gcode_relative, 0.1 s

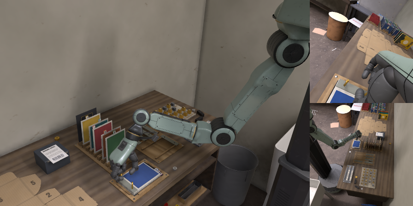R 346 502 60, -13 -4 -99, -10 99 -3, 17, tips 22 31 128, 23 81 131, 8 53 89, -13 48 81. Base. Camera -426 928 899, 71 -52 -48, -57 -82 3

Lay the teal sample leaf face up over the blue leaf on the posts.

G91 G1 X1.0 Y-3.3 Z11.0 A0.0 B-0.3 C-3.2 S17.1
